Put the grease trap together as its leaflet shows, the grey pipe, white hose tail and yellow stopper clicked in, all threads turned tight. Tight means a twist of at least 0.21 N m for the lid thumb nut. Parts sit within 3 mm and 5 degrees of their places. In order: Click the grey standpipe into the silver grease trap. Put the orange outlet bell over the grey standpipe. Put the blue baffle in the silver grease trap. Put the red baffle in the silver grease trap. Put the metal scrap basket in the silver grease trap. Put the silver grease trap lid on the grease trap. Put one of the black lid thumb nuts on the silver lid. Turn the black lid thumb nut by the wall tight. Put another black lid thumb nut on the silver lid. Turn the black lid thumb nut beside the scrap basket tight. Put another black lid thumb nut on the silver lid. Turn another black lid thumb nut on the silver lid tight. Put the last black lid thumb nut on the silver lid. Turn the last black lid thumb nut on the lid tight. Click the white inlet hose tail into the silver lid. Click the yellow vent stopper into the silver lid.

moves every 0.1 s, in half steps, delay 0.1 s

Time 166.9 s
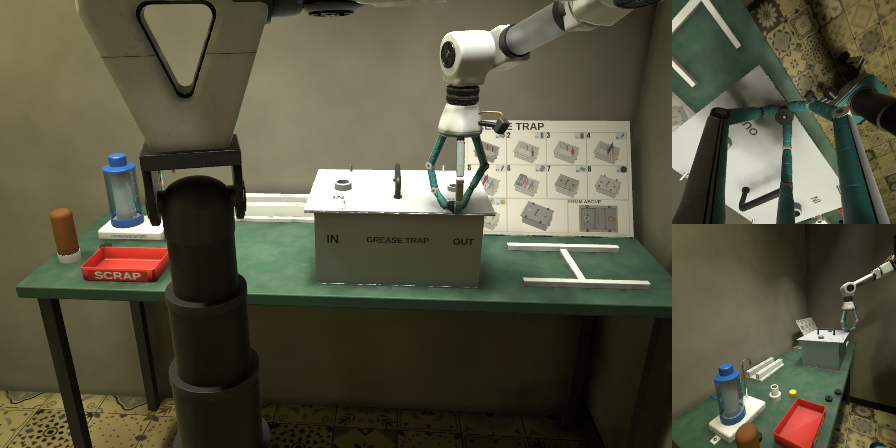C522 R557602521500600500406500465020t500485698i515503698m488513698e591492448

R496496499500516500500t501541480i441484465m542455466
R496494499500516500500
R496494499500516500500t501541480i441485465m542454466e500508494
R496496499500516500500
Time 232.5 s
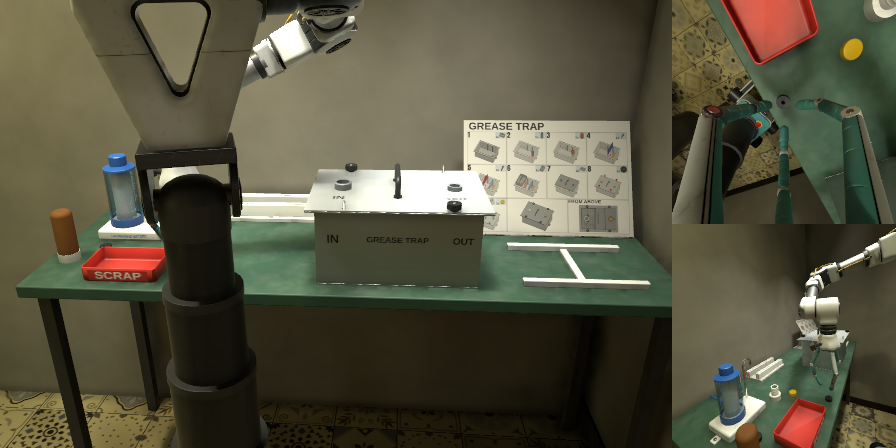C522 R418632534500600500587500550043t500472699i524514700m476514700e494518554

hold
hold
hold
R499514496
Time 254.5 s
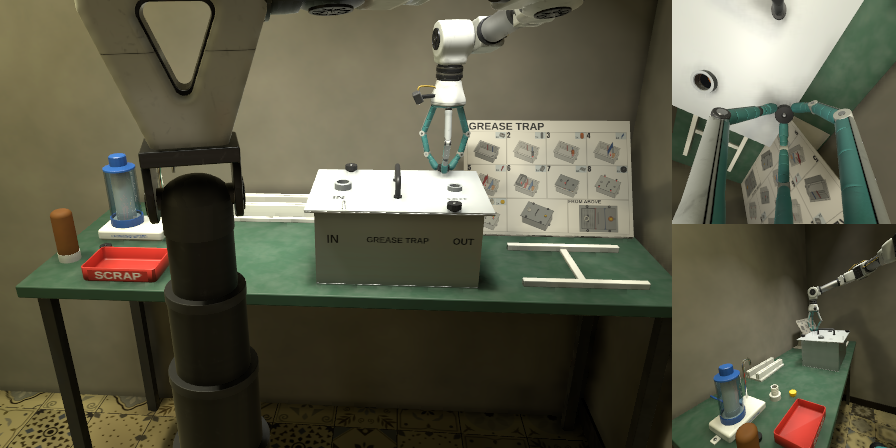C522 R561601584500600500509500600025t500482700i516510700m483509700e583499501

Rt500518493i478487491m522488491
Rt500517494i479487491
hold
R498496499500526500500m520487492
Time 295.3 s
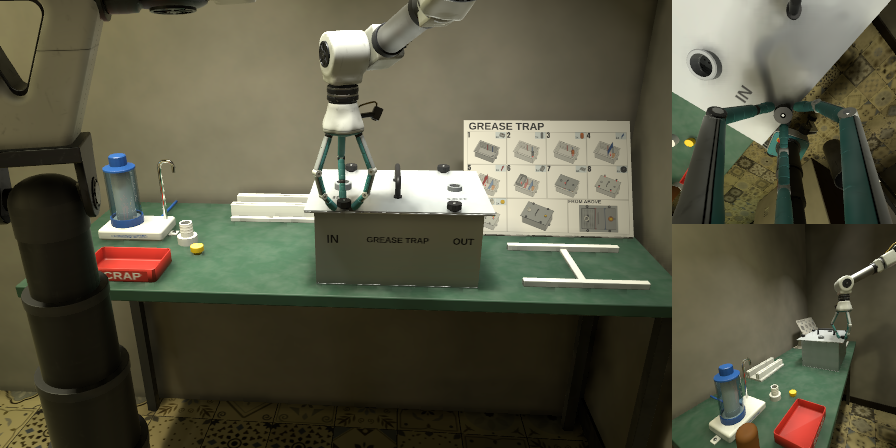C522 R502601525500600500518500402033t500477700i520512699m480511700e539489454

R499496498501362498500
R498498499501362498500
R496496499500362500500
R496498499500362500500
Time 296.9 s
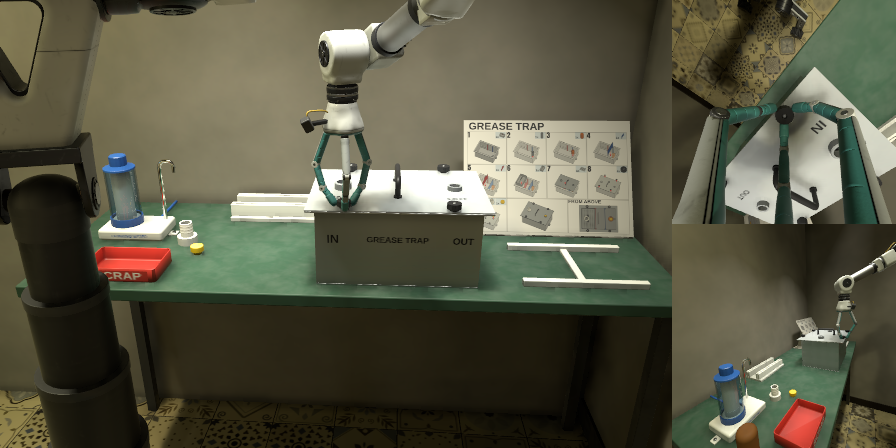C522 R502601525500600501487500599025t500482700i517510699m483510700e539489454

Rt500506498i494496498m509496497
Rt500512496i487492495m516492494
Ri486491494m517491494
R496498499500508500500t500512496
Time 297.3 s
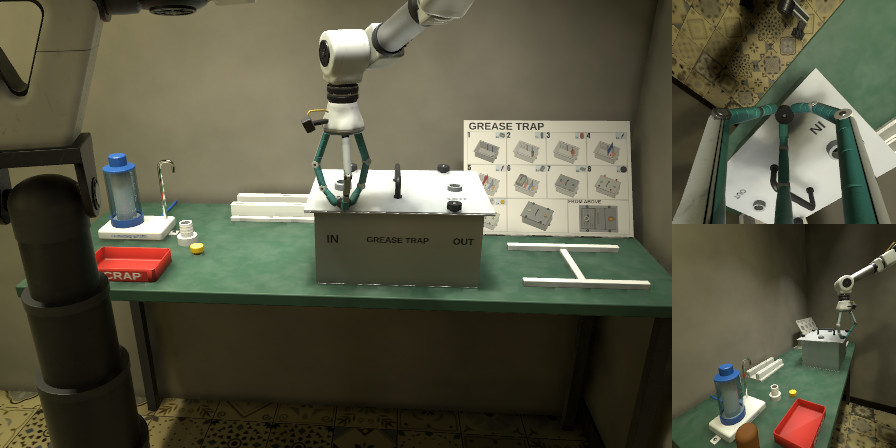C522 R502601525500600500487500599023t500483699i515509699m484509699e539489454

R496498499500546500500e501506496
R497498497500590500500t500511496i487492495
R496496499500622500500m515491495e500512494
R496498499500634500500
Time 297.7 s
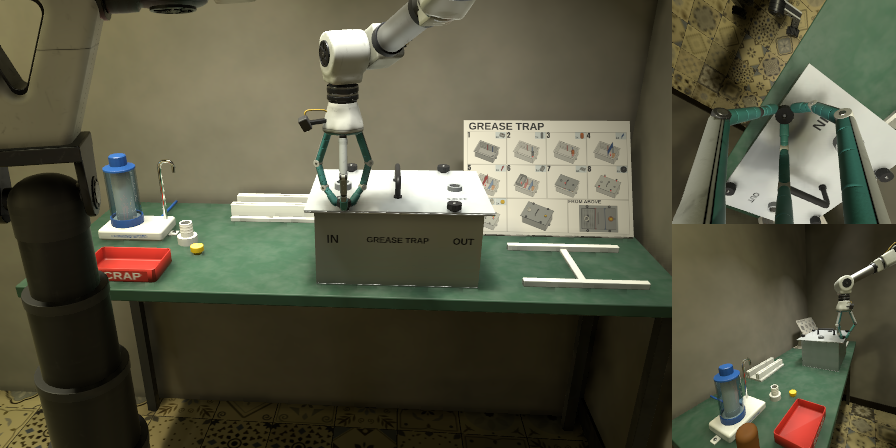C522 R502601525500600500509500600022t500484699i516508699m485510699e539490454

R496496499500638500500i485493495m514490495e501514490
R499496498500638500500t500511496i484493494m515489494
R499498498500638500500t500511497i485494495m513490495
R499498498500638500500i483493494m514489494e502508494
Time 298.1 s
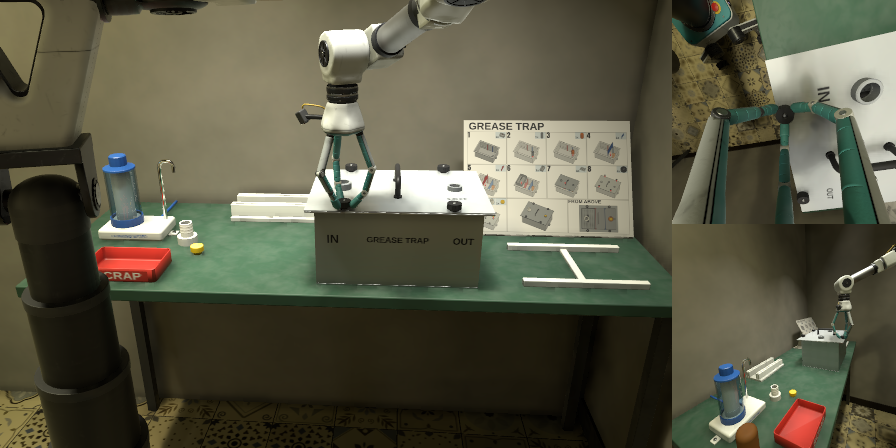C522 R502601525500600500578500562022t500484699i516509699m485510699e539491453

R499498498500640500500i484494495m512490495
R499496498500640500500e500510492
R499496498500638500500t500513496i482493494m514489495
R497498497500638500500t500515495i480492492m517488493e499510489
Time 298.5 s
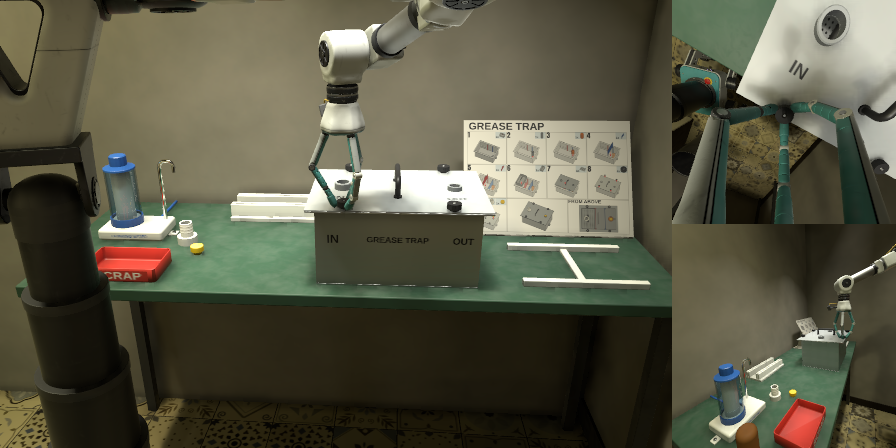C522 R502601525500600500599500484022t500483699i516508699m485509699e539492453

R497498497500638500500t500517494i478491491m519487492
R497498497500638500500e498514491
R497496495500638500500
R497496495500638500500t500516495e499512487
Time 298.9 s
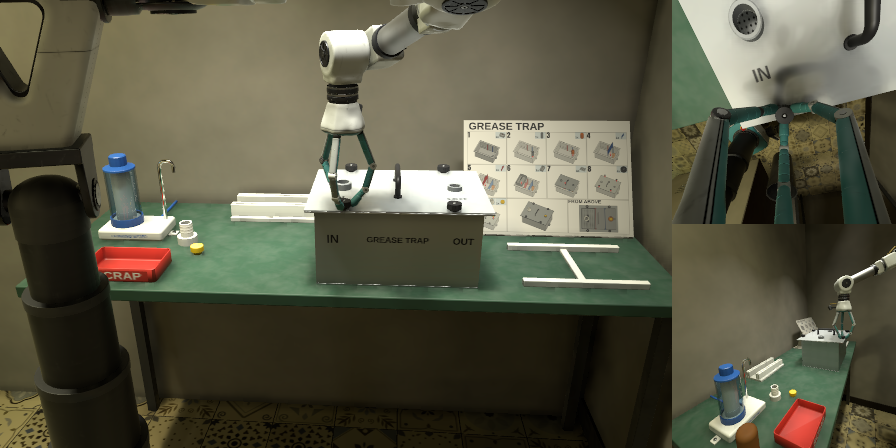C522 R502601526500600500556500417021t500483699i516508699m485509699e539494452

R497496495500640500500
R497496495500640500500e498512491
R497496495500638500500
R497496497500638500500e498516491
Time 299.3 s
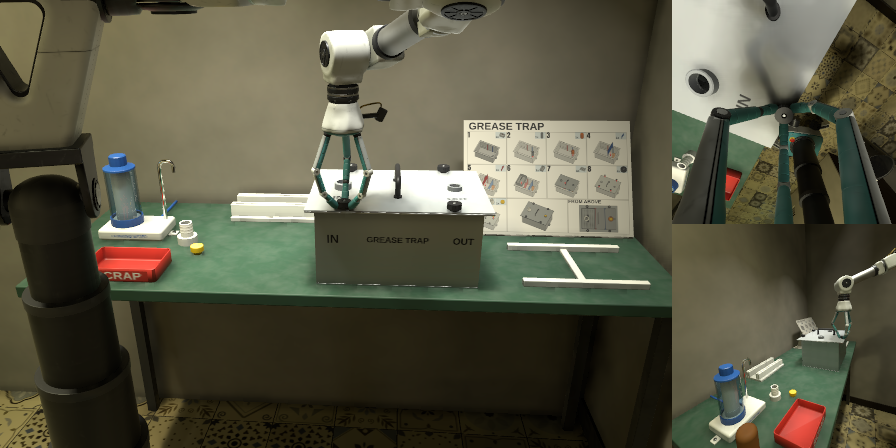C522 R502601526500600500467500406022t500483699i515508699m485508699e539496451

R497498497500638500500
R497496497500638500500i479492492e498518493
R497496497500638500500
R497496497500638500500e498516491
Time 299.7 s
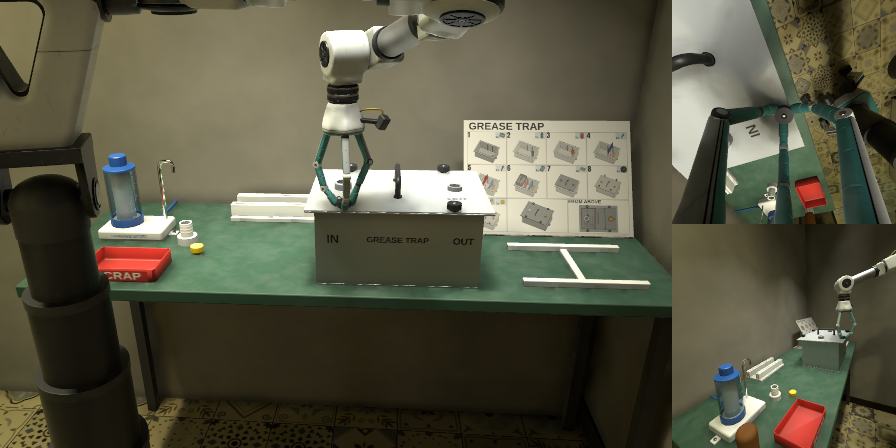C522 R502601526500600501408500460021t500483699i515509699m485508699e538498450

R497496497500638500500
R497496497500638500500e498516491
R497498497499640502500
R497496497499632502500t500512496i485493495m515490494e496520491
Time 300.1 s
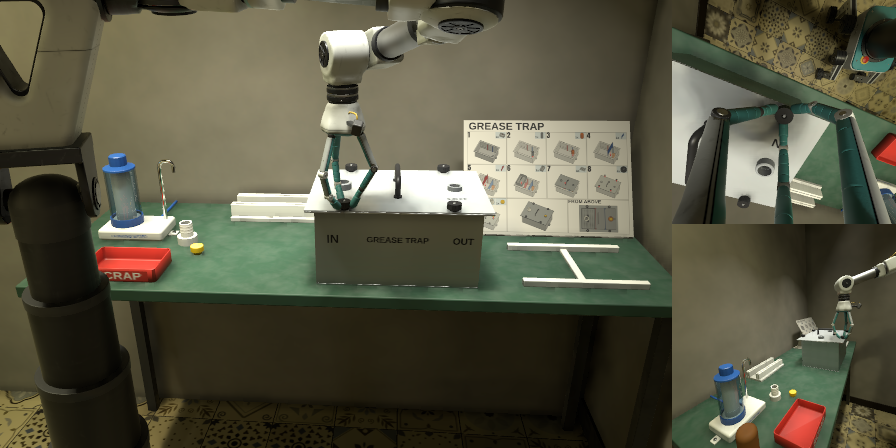C522 R502601525501600500405500530022t500483699i515509699m484508699e538500449

R497496497500594500500t500504499i495497499m505497499
R496496499500550500500t500499500i501500500m500500501
Rt500498500m499500500
R496498499500496500500t500498500i501501499m499500499
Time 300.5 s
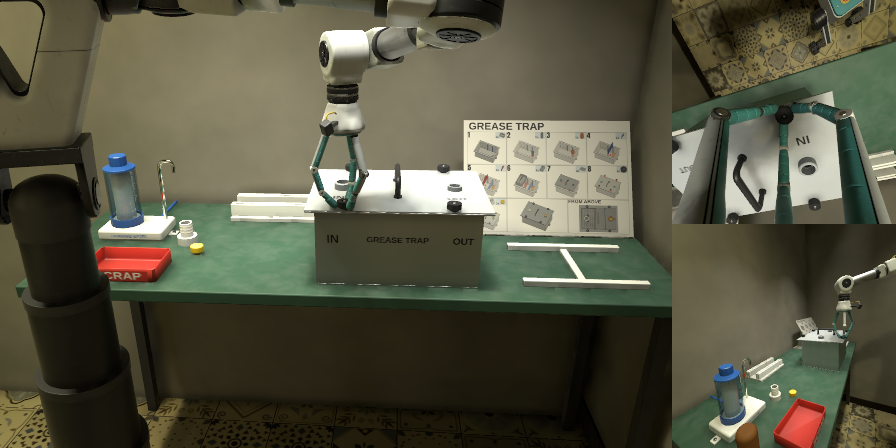C522 R502601525500600500439500579024t500483699i516510699m483509700e538502448

R498498499500454500500t500498500i502501500m499500499
R498498499500410500500t500497500i503502500m498501499e501492502
R498498499500378500500i501501500m498501500
R498498499500366500500m499501500e501490502
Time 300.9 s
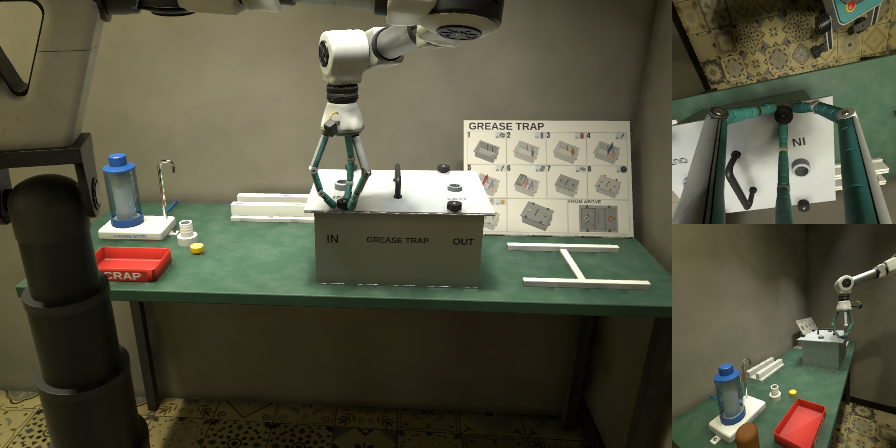C522 R502601525500600500424500565029t500479699i518511699m481510699e538501449

R498498499501362498500t500499500i501500500
R498498499501362498500t500499500i502500501m500501500e501490502
R499498498500362500500
R498496499500362500500t500499500
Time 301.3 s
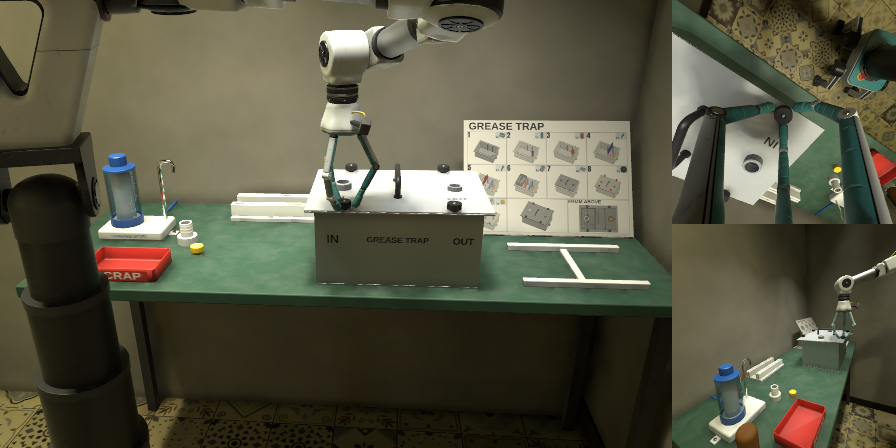C522 R502601525500600500402500480033t500477699i519511699m480511699e538499450

R498496499500362500500e502488501
R496498499500360500500
R496498499500362500500e501490502
R499498498500362500500
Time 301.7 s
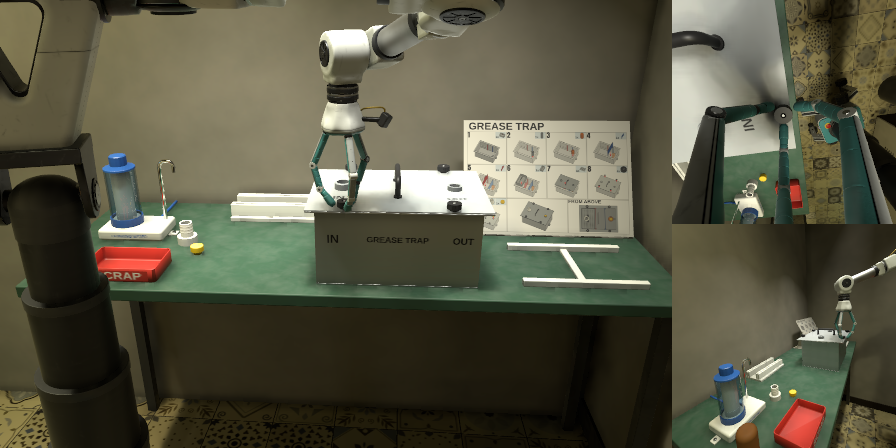C522 R502601525500600500440500420034t500477699i520512700m480511699e539497451

R498498499501362498500e502490501
R499498498501360498500
R498498499500360500500e501498498
R498498499500362500500
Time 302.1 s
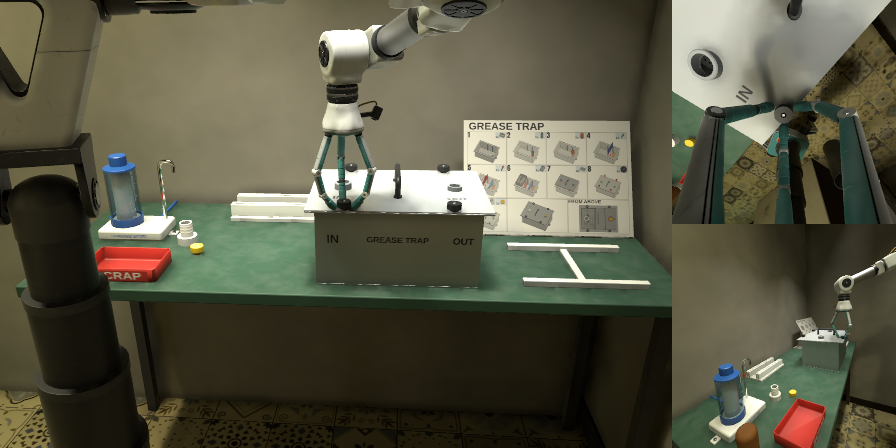C522 R502601525500600500518500402034t500477699i520512700m480511699e539495452

R498498499500362500500
R498498499500362500500e501490502
R496498499500362500500
R498498499500362500500e500494500
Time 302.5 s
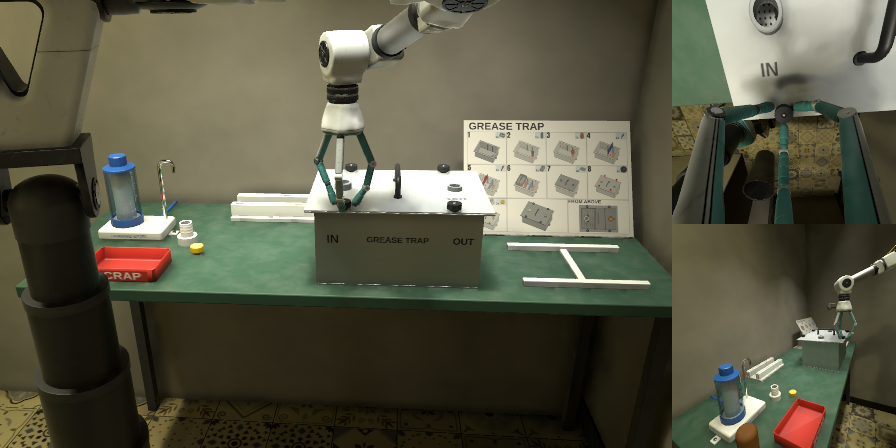C522 R502601525500600500584500446034t500477699i520512700m480511699e539493452

R499498498500362500500
R498496499500362500500e501496498
R496496499500362500500
R496498499500360500500
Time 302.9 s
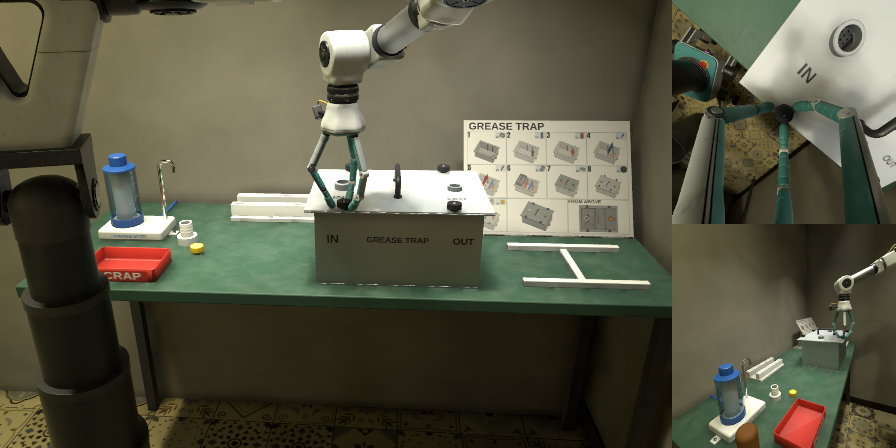C522 R502601525500600500597500525034t500477699i520512700m480511699e539492453

R496498499500360500500e500490506
R498498499500362500500
R498498499500362500500e501498498
R499498498501370498500t500502500i497499500m502499500
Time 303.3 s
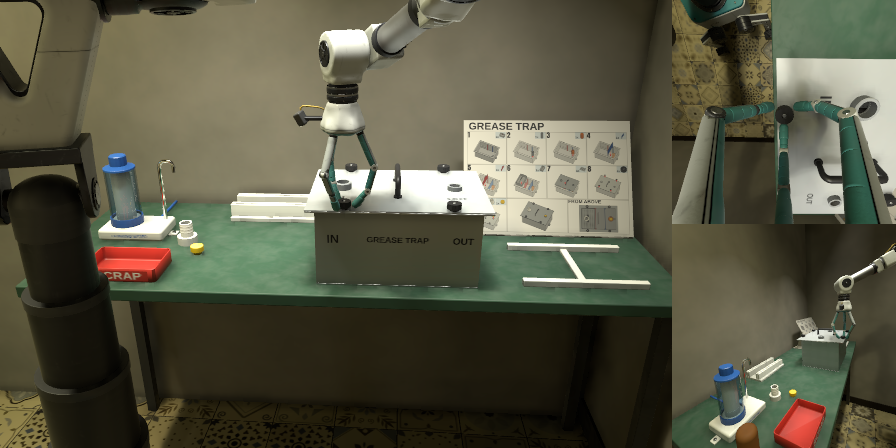C522 R501601526500600500547500588034t500477699i520512700m480511699e539490454

R499498498501406498500t500508500i496497500m504498500
Rt500504500i496497500
R498498499500484500500t500504500i496497500m504498500
Rt500501500i499499500m501500500
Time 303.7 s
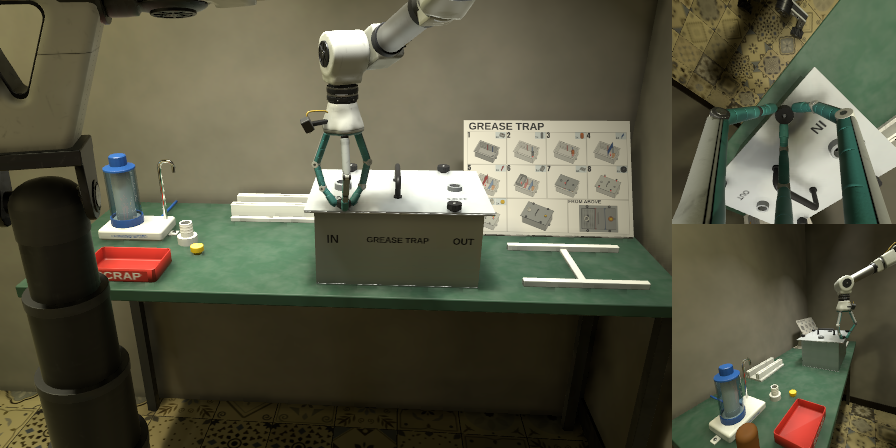C522 R502601525500600500488500599026t500482699i517510700m482510699e539489454

Rt500507498i491495497m509496497
Rt500513495i484491493m516491494
Rt500517494i479488491m521489492
R498498499500508500500
R498496499500546500500
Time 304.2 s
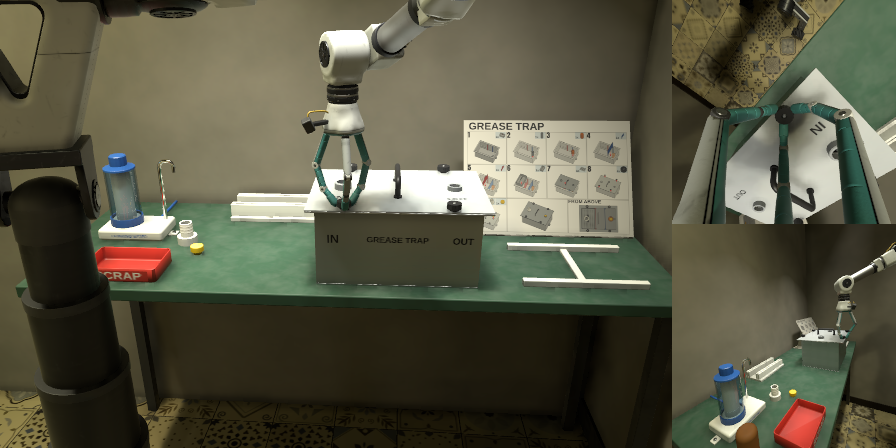C522 R502601525500600500488500599022t500484699i515509699m484509699e539489454

R498496499500590500500e501504498
R496496499500622500500m519488492
R496496499500634500500e500514492
R496498499500636500500
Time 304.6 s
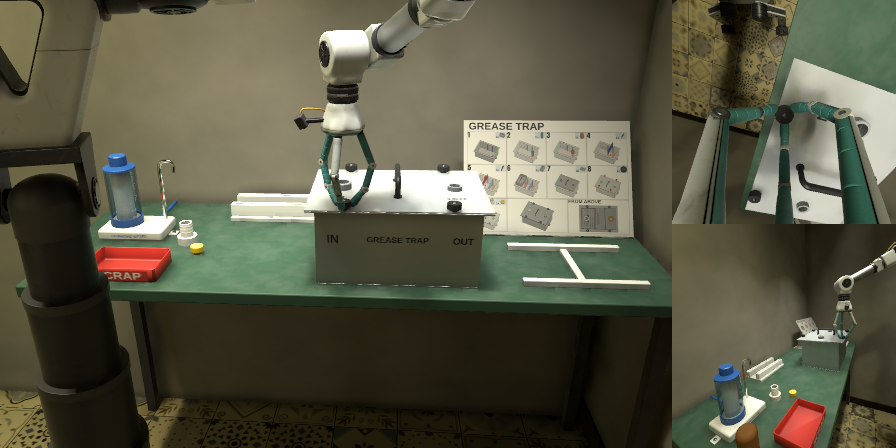C522 R502601525500600500538500593021t500484699i516508699m485510699e539490454

R498496499500638500500
R499496498500638500500
R499498498500640500500
R499498498500638500500i478490492m518487493e501514488
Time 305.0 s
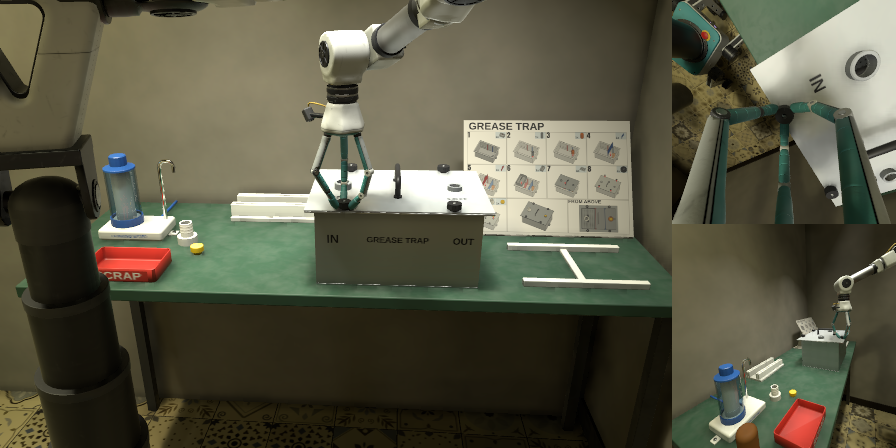C522 R502601525500600500593500536021t500484699i516508699m485509699e539491454

R499496498500638500500
R499496498500638500500e501518488
R497498497500640500500
R497498497500640500500
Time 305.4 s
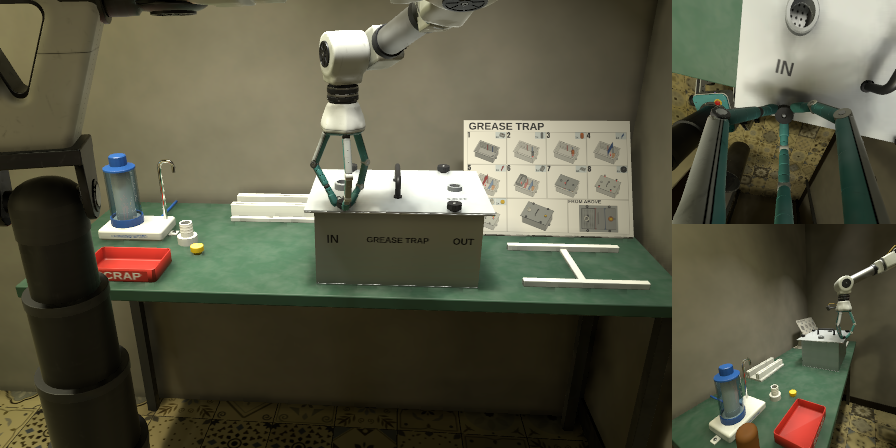C522 R502601526500600500590500456021t500483699i516508699m485509699e539493453

R497498497500638500500
R497496497500638500500
R497496497500638500500
R497496497500638500500i478491491m517487492
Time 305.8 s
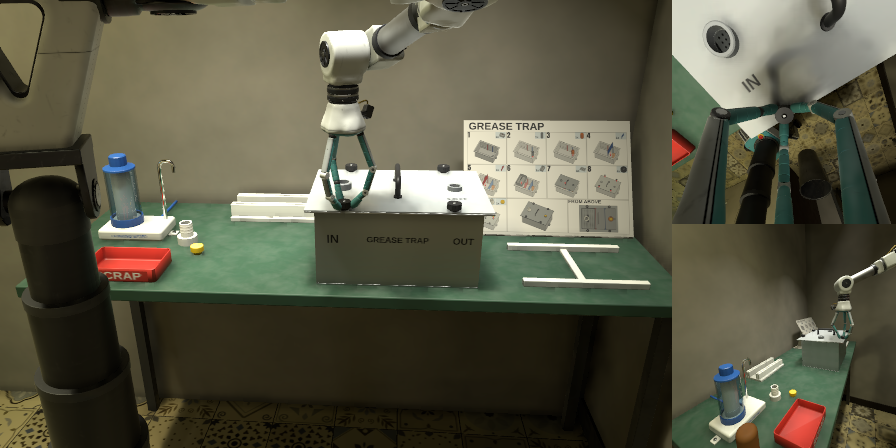C522 R502601526500600500528500404021t500483699i516508699m485509699e539493453

R497498497500638500500
R497498497500638500500
R497496497500638500500
R495496496500638500500
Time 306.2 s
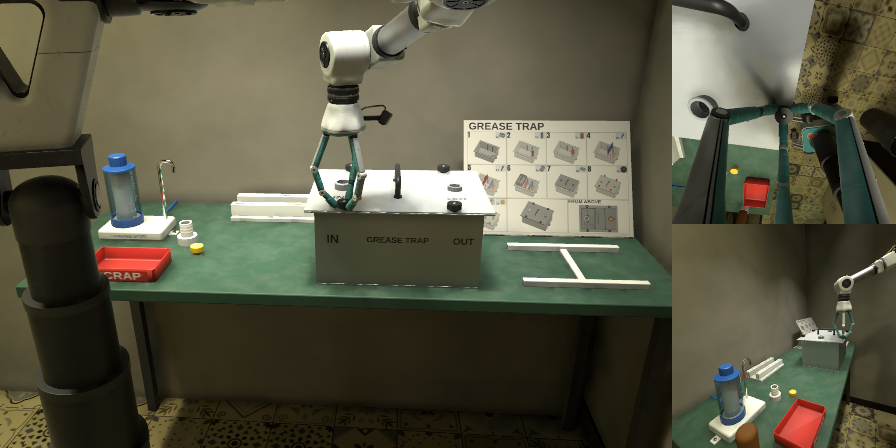C522 R502601526500600500449500414021t500483699i515509699m484508699e539492453

R495496496500638500500
R495496496500640500500i480490492m519488492
R496496499500640500500
R496496499500638500500
